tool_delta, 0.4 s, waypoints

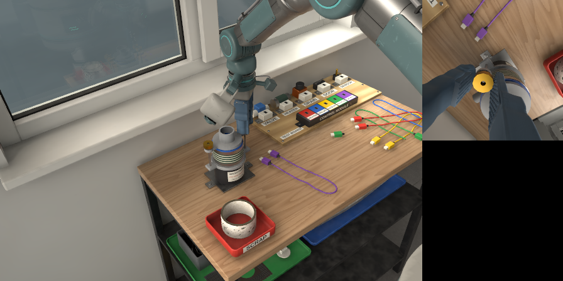R 39 632 862, 0 100 -1, -30 -1 -95, 25. Camera 783, -5 61 79, 100 8 0

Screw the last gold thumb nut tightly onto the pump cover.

R491493500500499613476
